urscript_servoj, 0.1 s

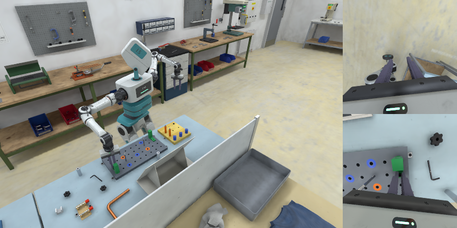R joints 32 95 -45 85 -85 77 22, 344 -612 48, 0 0 -100, -49 -87 0, 11. L joints 51 132 -51 131 114 -79 105, 201 470 183, 0 0 -100, 98 17 0, 50. Torso joints 352. Base. Camera 1252 -1160 1147, -47 68 -56, 83 56 -2
servoj([0.5569, 1.6512, -0.7919, 1.4922, -1.4832, 1.3416, 0.3782]) # right
rq_move(234) # right
servoj([0.8888, 2.3110, -0.8928, 2.2941, 1.9924, -1.3798, 1.8411]) # left
rq_move(155) # left
set_torso([0.352])
set_base([0.000, 0.000, 0.0000])

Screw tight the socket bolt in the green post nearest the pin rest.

servoj([0.5468, 1.6469, -0.7779, 1.4906, -1.4878, 1.3458, 0.8607]) # right
rq_move(255) # right
set_base([0.000, 0.000, 0.0001])
